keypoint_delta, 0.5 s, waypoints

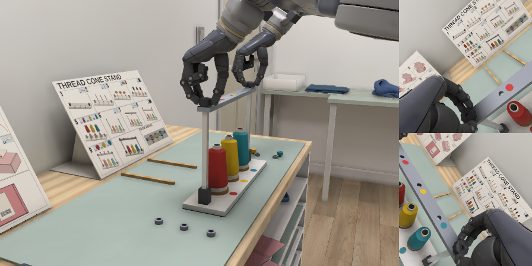R 141 121 1046, 0 100 0, -100 0 -5, 19, tips 14 29 124, 24 64 125, 6 63 125, -9 40 59, -21 39 54. L 15 122 759, 0 100 0, 88 0 -48, 20, tips 16 -29 124, 24 -63 125, 6 -65 125, -10 -40 59, -21 -40 53. Base. Camera 372, 0 25 97, 100 0 0

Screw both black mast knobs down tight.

R500500498481500484519500516t503516496i498491497m500492497r499502497l500501498 L499500498469499495528499505t500483495i499507498m500508497r500499498l500498498 B500500500
